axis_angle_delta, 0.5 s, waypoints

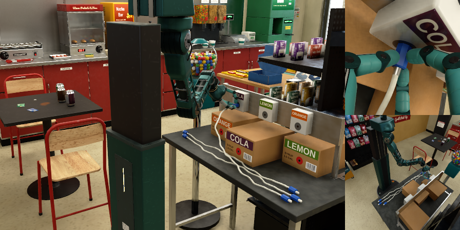R 615 124 208, 69 -42 -59, -20 -89 40, 16, tips 0 -13 147, 13 7 148, -17 10 150. Base. Camera -854 -1047 739, 63 71 -31, 75 -66 0

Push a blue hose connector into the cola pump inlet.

position: -0.1 0.0 0.0; rotation: 0.66 -0.37 0.65 0.1; gripper: 3.7; thumb: 0.0 -2.1 -0.1; index: 0.1 0.1 0.4; middle: -1.1 0.6 -0.4
base: 0.0 0.0 0.0
